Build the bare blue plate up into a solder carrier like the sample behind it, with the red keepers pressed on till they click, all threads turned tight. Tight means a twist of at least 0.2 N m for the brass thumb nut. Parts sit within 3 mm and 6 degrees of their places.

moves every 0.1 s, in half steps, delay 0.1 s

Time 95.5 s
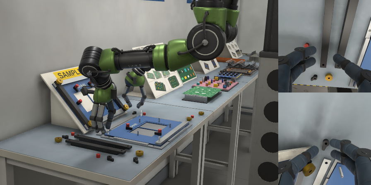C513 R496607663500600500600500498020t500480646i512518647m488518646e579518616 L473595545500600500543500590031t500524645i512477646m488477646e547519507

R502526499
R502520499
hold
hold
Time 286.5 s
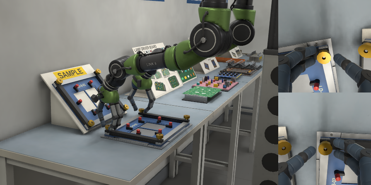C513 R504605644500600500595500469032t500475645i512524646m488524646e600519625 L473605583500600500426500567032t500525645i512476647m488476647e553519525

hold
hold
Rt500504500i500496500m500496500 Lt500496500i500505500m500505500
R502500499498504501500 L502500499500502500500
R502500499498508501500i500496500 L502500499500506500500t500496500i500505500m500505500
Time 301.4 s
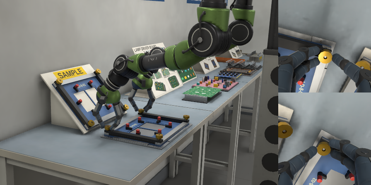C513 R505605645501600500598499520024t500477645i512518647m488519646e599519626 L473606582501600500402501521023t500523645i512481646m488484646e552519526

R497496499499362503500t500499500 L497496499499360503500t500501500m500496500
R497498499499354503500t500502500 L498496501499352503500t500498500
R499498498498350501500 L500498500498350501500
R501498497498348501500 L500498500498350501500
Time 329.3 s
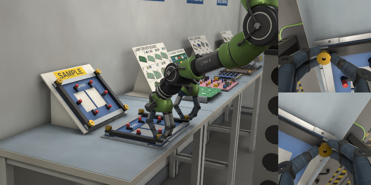C513 R551606621500600499599500512014t500482645i512513646m488515646e644509627 L520606559500600500425500566014t500517645i512485646m488486646e582507492

R499496498502478499500t500499500i500501500m500501500 L500496500500482500500t500501500i500499500m500499500
R499496498502462499500t500498500i500502500m500502500 L500496500500464500500t500502500i500498500m500498500
R499496498502444499500t500497500i500503500m500503500 L500496500500444500500t500503500i500496500m500497500
R499496498500430500500t500495500i500507500m500507500 L500496500501430502500t500504500i500494500m500493500
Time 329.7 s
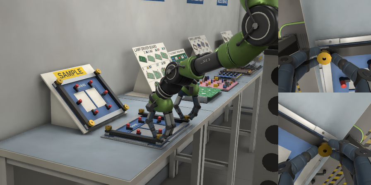C513 R551605621500600500598499521019t500480645i512516647m488516647e644509625 L520606559501600500420501560019t500520646i512484646m488484647e581507491

R499496498498420501500t500493500i500508500m500508500 L497496499501420502500t500505499i500493500m500493500
R498496496498406501500t500495500m500505500 L496496500501406502500t500505499
R497496497498384501500t500499500 L496496502501384502500t500502500i500497501
R497498499498366501500i500501500 L496496502499366503500
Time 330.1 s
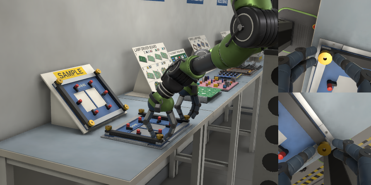C513 R551605621501600501581499559032t500474645i512523647m488524647e641510618 L520605559501600500402501522031t500525645i512477646m488477647e572509488

R498500501498356501500 L498498501498356501500
R500500500500352500500 L500498500499352498500
R502500499504352498500 L501498502500352496500
R503498501505350498500 L503500501502352495500
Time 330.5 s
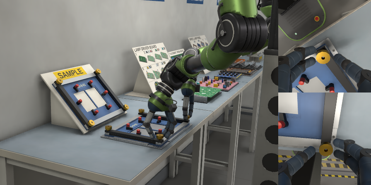C513 R551605621499600501517499599032t500475645i512524647m488524647e630514617 L519605559500600502415501448032t500526646i512476647m488476647e565513495

R504500500506350499500 L503500501504352494500
R503498501506352499500 L504500498505352496500
R504500500507352501500 L504498498505352498500
R503498501505352502500 L504498498505352498500
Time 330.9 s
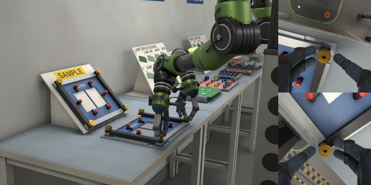C513 R551605621496600503438495579032t500475645i512524647m488524647e622517622 L520605559500600505481505402032t500526646i512476647m488476647e565516505

R504500500503352501500 L504498500504352498500
R503498501502352499500 L504500500502352499500
R501500502502352499500 L503500501499352498500
R501498502503352497500 L500498500498352496500
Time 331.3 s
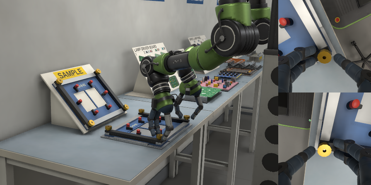C513 R551605621493600500401493507032t500475645i512524647m488524647e618518626 L520605559495600506560508420032t500526646i512476647m488476647e566517510

R500500500503352497500 L500498500499352494500
R502498499504352494500 L500498500499352494500
R502498499506352495500 L503498501501352493500
R502498499507352497500 L503498501503352492500
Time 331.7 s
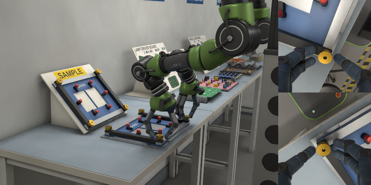C513 R551605621496600496428494431032t500475645i512524647m488524647e619517629 L520605559494600501599506490032t500526646i512476647m488476647e570517513

R502500499508352499500 L502500499503352492500
R502500499506352499500 L502500499504352494500
R500498500507352501500 L500498500505352496500
R500498500503352503500 L502498499504352498500
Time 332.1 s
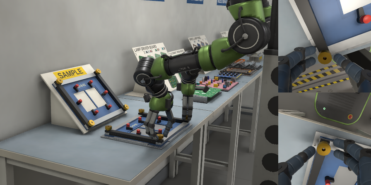C513 R551605621500600498502498400032t500475645i512524647m488524647e624516635 L520605559499600499574502567032t500526646i512476647m488476647e578515513

R502498499501352502500 L502498499503352501500
R502500499501362502500 L501500497501364502500
R502500499499384503500 L501500497501384502500
R499500498499402503500 L499500498501402502500
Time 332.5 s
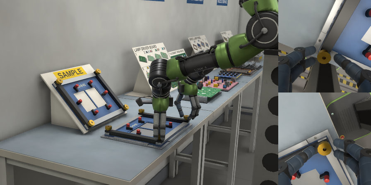C513 R551605621502600500575499434032t500475645i512524647m488524647e635512639 L520605559501600499501501600032t500526646i512476647m488476647e588510509

R499500498499416503500 L499500498501414502500
R497500499499426503500 L498500501502426504500
R496500502499436503500 L499502503502436504500
R496500502499456503500 L499500503502456504500
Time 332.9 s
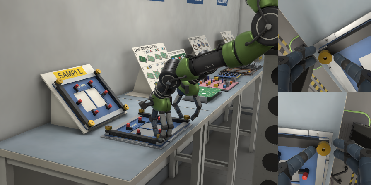C513 R551605621502600501598498480032t500475645i512524647m488524647e642509635 L520605559501600499451501587032t500526646i512476647m488476647e589507500

R498500501499476503500 L499500503
R498500501499490503500
hold
hold
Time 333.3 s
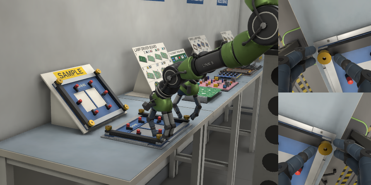C513 R551605621500600500600500499032t500475645i512524647m488524647e643509631 L520605559500600500435500576032t500526646i512476647m488476647e586507494

hold
L500500500
hold
Rt500504500i500495500m500495500 Lt500495500i500506500m500505500
R500500500500502500500 L500500500500502500500
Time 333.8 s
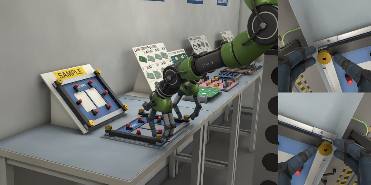C513 R551605621500600500600500499032t500475645i512524647m488524647e643509631 L520605559500600500435500576032t500525646i512476647m488476647e586507494

R500500500500504500500t500504500i500495500m500495500 L500500500500504500500t500495500i500506500m500505500
R500500500500508500500t500504500i500495500m500495500 L500500500500508500500t500495500i500506500m500505500
R500500500500514500500t500504500i500495500m500495500 L500500500500514500500t500495500i500506500m500505500
R500500500500526500500t500504501i500499500m500495500 L500500500500526500500t500499500i500506500m500505500
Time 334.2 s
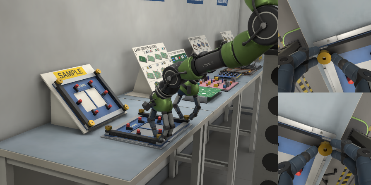C513 R551605621500600500600500496021t500480645i512518647m488517647e643509631 L520605559500600500437500578019t500519646i512483647m488482647e586507495

R500500500500540500500t500504500m500495500 L500500500499540498500i500506500m500500499
R500500500500558500500t500499500m500495500 L500500500499558498500t500494497i500504498m500504498
R501500502500574500500t500505498i500494498m500497499 L501500502500574500500t500487495i500506496m500507497
R499500503500586500500t500510496i500491497m500494497 L500500504503586501500t500483494i500508496m500510497
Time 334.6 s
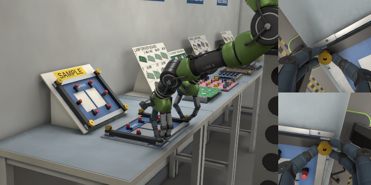C513 R551605621501600500596499473018t500480646i512518647m488514647e642509635 L520605559501600499457501590017t500520646i512487647m488484646e588508499

R499500503503604501500t500509497i500494498m500497498 L502498504503604501500t500483493i500509496m500510496
R501500502503624501500t500510497i500494498m500496498 L501498502502624499500t500484494
R501498502502638499500t500510497i500492498m500494498 L503498501502638499500i500510496m500511496
R503498501500646500500t500511496 L502498499500646500500
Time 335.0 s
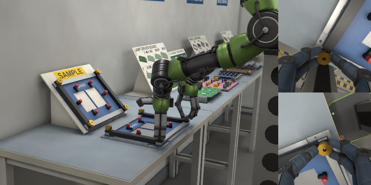C513 R551605621500600499565499424016t500482645i512516646m488514646e634512639 L520606559499600499515501599015t500518645i512487646m488484646e588510509

R503498501499648498500 L502498499498648501500
R504498498497648497500i500491497m500493497 L502498499496648502500
R504498498495648498500t500512496i500490497m500492497 L501498497496648502500
R504500498494648501500t500511496i500491497m500493497 L503498497495648504500
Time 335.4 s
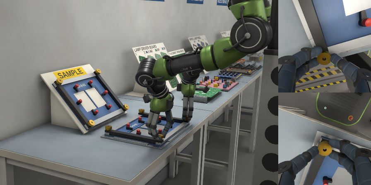C513 R551605622499600498488497401016t500482645i512516647m488513646e624516635 L520606559497600499583503556015t500518645i512487646m488484646e578514513

R504498498495648502500t500513495i500490496m500492497 L503498497498648505500
R505498498495646502500t500512496i500491497m500493498 L503498497498648505500
R505498496496646502500t500513495i500490496m500492497 L503498497500648504500
R503498497496646502500t500511496i500491497m500493497 L501498497499648503500
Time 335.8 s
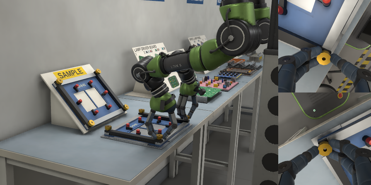C513 R551605622494600497419494442015t500482645i512517647m488514647e619517629 L520606559494600502597506477015t500517645i512486646m488484646e570517513

R502498495498648501500t500512495i500489496m500491496 L501498497500646500500
R500498496499648498500t500514495i500488496m500490496 L499498498498646501500
R500498496498648496500i500487495 L499498498497648499500
R498498496496648495500 L500498500496648500500
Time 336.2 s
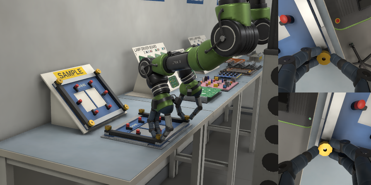C513 R551606621494600502402493520015t500483645i512517647m488513646e618518626 L520606559497600506549507413015t500517645i512486646m488484646e566517511

R497498497494648496500 L498498501494648501500
R497498497494648496500 L499498503492648501500
R495498498495648498500 L501498502493648503500
R497498499493648499500 L502498504495648504500
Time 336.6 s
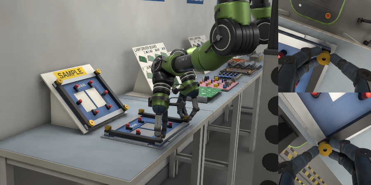C513 R551606621499600503449497586015t500483645i512516647m488513646e621517622 L519606559501600503469503405015t500517645i512487646m488484646e564516506

R496498500494648501500 L501498502497648503500
R497498499495648502500 L501498502499648503500
R497498499499648503500 L501500502500650504500
R498500501499646503500 L502498504502646504500
